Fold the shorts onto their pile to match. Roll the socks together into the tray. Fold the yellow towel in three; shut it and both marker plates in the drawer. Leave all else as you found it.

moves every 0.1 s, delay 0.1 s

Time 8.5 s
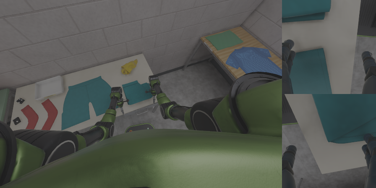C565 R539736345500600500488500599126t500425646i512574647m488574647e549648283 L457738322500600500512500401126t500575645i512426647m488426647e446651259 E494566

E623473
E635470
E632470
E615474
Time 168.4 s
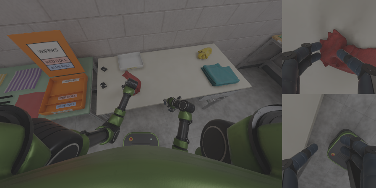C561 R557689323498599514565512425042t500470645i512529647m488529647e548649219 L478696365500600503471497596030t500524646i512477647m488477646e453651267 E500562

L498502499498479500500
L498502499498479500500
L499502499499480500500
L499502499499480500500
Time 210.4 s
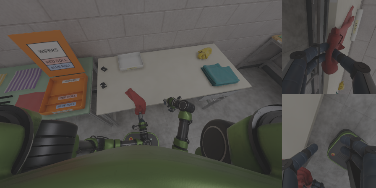C561 R557689323498599514565512425042t500470645i512529647m488529647e548649220 L498704308484546587492411545002t500510646i512492647m488491647e433653246 E500562

L498489497484499497500
L498487501481499497500
L498486503479500496500
L498485504479500496500
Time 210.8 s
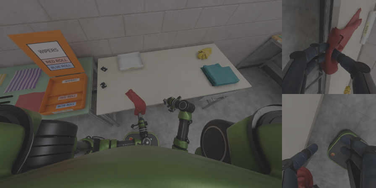C561 R557689323498599514565512425042t500470645i512529647m488529647e548649220 L497700308486565575488424564002t500510646i512492648m488491647e426651244 E500562

L498485505479500496500
L499486506479500496500t500466478
L499488506479500496500
L499489507479500496500
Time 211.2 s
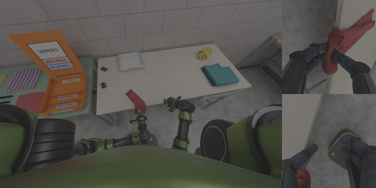C561 R557689323498599514565512425042t500470645i512529647m488529647e548649220 L497696309489583555485444582002t500509646i512491648m488490648e423651240 E500562

L498490509479499496500
L498490510479499496500
L498490512480499496500
L498491513480499496500
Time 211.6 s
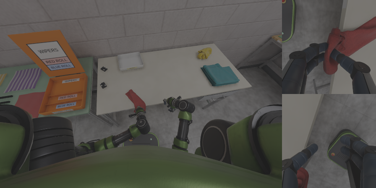C561 R557689323498599514565512425042t500470645i512529647m488529647e548649220 L496693312493595531481468593001t500509645i512491648m488490648e428651237 E500562

L498492514480499496500
L497493515479499496500
L497495515479499496500
L497496515479499496500
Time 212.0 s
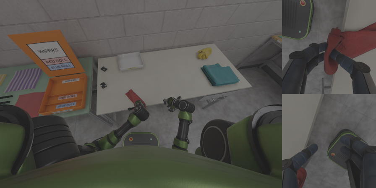C561 R557689323498599514565512425042t500470645i512529647m488529647e548649220 L495691317498600505479494598001t500508645i512490648m488490648e438653240 E500562

L497498515479499496500
L497499516479499495500
L497501516479499495500
L497502516479499495500
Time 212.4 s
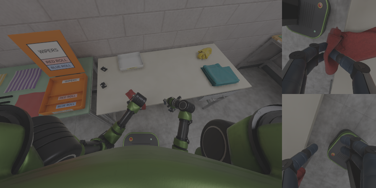C561 R557689323498599514565512425042t500470645i512529647m488529647e548649219 L494690322505598479478521595001t500508645i512490648m488489648e447653249 E500562

L497504516479498495500
L497505516479498495500i500530483
L497506516480499495500
L497506516480499496500
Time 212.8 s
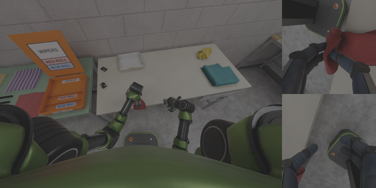C561 R557689323498599514565512425042t500470645i512529647m488529647e548649219 L494692328511588454479547586001t500507644i512490648m488489648e453652262 E500562

L497507515480499495500t500469480
L498508515479499495500
L498511514479499495500
L498513513480499495500
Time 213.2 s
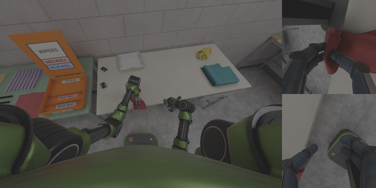C561 R557689322498599514565512425042t500470645i512529647m488529647e548649219 L493695333517572433482569570000t500506644i512489649m488489648e457648277 E500562

L498515513480498495500m500530483
L498515511481498495500
L499510507487499496500
hold
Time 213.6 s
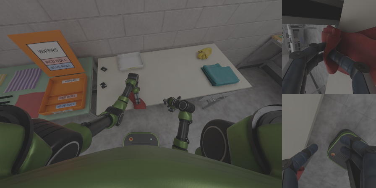C561 R557689322498599514565512425042t500470645i512529647m488529647e548649219 L493700336522554419485584552000t500506644i512489649m488489648e458641291 E500562

hold
hold
L499500499
hold
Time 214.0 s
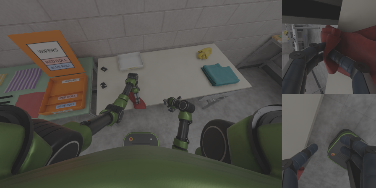C561 R557689322498599514565512425042t500470645i512529647m488529647e548649219 L493700337522553418486585551000t500506644i512489649m488489648e458641292 E500562

hold
hold
L500499499
Lt500470482i500530483m500529484
L500498498t500480488i500521488m500520488
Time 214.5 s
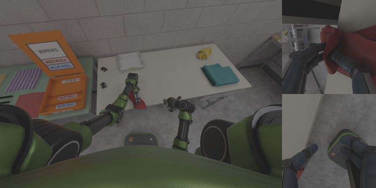C561 R557689322498599514565512425042t500470645i512529647m488529647e548649219 L493700337522553418486585551000t500506644i512489649m488489648e458641292 E500562

L500497498t500500498i500504495m500503495
L500496498t500515502i500491498m500491498
L500496498t500518502i500490498m500490499
L500496498t500518502i500488499m500489500
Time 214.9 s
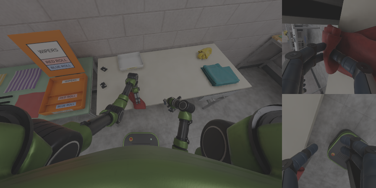C561 R557689322498599514565512425042t500470645i512529647m488529647e548649219 L493699336522553418486585551018t500517645i512483646m488482646e458641291 E500562

L500496498t500508501i500494500m500495500
L500495498t500501500i500498500m500499500
Lt500498500i500501501
L500497499
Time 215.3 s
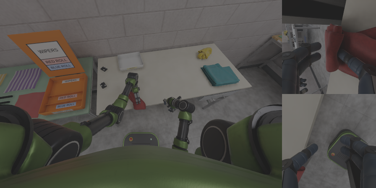C561 R557689322498599514565512425042t500470645i512529647m488529647e548649219 L493698336522553418486585551030t500524645i512477646m488478646e458641290 E500562

hold
hold
hold
L497499506
L495498513
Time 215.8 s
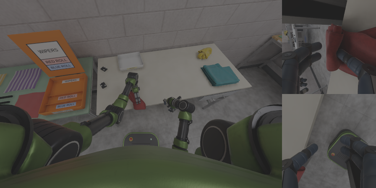C561 R557689322498599514565512425042t500470645i512529647m488529647e548649219 L493698336522553418486585551029t500523645i512478647m488478646e458641291 E500562

L494495519504500501500
L495492518508500502500
L497488513513500503500
L498486506516500504500
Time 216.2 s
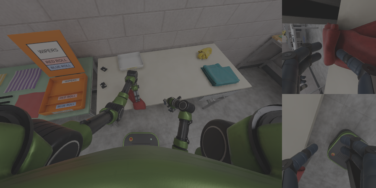C561 R557689322498599513565512425042t500470645i512529647m488529647e548649219 L491696342521558421484582556029t500523645i512478647m488478646e458640293 E500562

L501485500518501504500
L503486496518501504500
L503491496513501503500
hold
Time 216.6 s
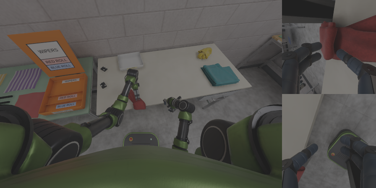C561 R557689322498599514565512425042t500470645i512529647m488529647e548649219 L491691344517575436481567572029t500523645i512478647m488478646e458645284 E500562

L500499499
hold
hold
L502495496507501502500t500504500i500495500m500496500
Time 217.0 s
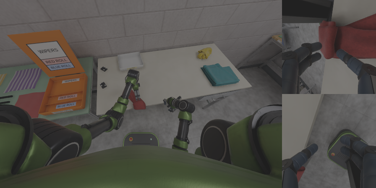C561 R557689322498599513565512425042t500470645i512529647m488529647e548649219 L492691343517577438481564574029t500523645i512478647m488478646e458645283 E500562

L505491492514502504500t500513500i500487500m500487500
L508489488519502505500t500520500i500480500m500480500
L508489487520501505500
L507491487520501505500
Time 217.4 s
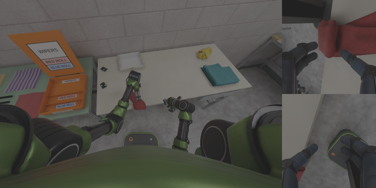C561 R557689322498599514565512425042t500470645i512529647m488529647e548649219 L493689341512587451479550584058t500538646i512464647m488464647e457649274 E500562

L506494488520501504500
L504497487520502504500
L503498486520502504500
L502499484520501504500
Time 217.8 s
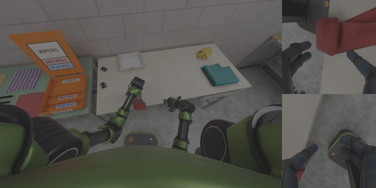C561 R557689322498599514565512425042t500470645i512529647m488529647e548649219 L496687337505597478479523595069t500544645i512458647m488458646e454652261 E500562

L502499484520501504500
L502500483521501504500
L503500483521501504500
L503501482521501504500
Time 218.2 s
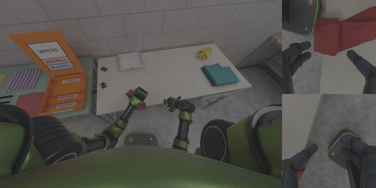C561 R557689323498599514565512425042t500470645i512529647m488529647e548649220 L496687333500600500479500598069t500544645i512458647m488458646e447653249 E500562

L503501481520501504500
L502501481520501504500
L502502481520501504500
L502502482521501504500
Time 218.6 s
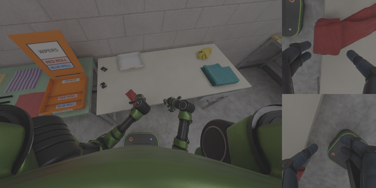C561 R557689323498599514565512425042t500470645i512529647m488529647e548649220 L497687327495597525481474595069t500544645i512458647m488457646e438653241 E500562

L503503483521502504500
L503503483520501504500
L503505483520501504500
L503507483520500503500
